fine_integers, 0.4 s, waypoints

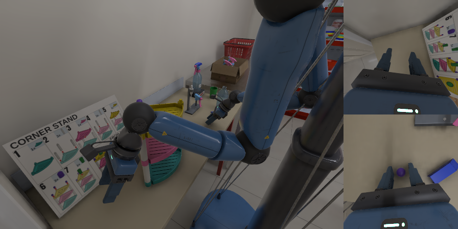R 330 -219 874, 54 12 -83, 22 -98 0, 41. L 345 485 1054, 23 45 -86, 89 -46 0, 48. Base. Camera 55 606 1460, 47 -70 -54, -83 -56 0
32957,-21861,87433,-29279,-3196,-8888,4120,34493,48526,105364,-23865,-14611,-6439,4774,0,0,0

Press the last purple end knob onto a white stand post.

32963,-21863,86997,-29283,-3201,-8913,2573,34478,48547,105303,-23911,-14567,-6452,4774,-10,-25,-1
